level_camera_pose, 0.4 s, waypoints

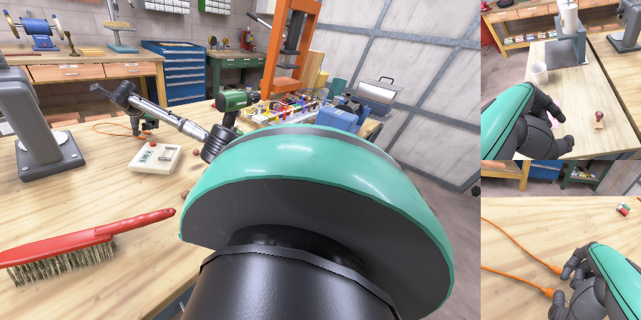R -335 390 648, -20 98 5, 17 -1 99, 7, tips 17 32 107, 18 63 108, 6 44 74, -10 40 66, -21 39 60. L -442 135 -267, 28 88 39, 82 -1 -57, 10, tips 15 -29 124, 15 -65 126, 7 -43 74, -10 -40 66, -22 -39 59. Base. Head -74 34. Camera 415, 7 59 81, 99 -12 0
R416598412480598505517499599007t500500500i500500500m500500500r500500500l500500500 L389534183528588539582499443010t500500500i500500500m500500500r500500500l500500500 B500500500 E500500

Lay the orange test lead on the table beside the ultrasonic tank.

R416598411482598504517499599007l500500499 L390534183528588539582499443010i500501500r500500499l501500499 E501500
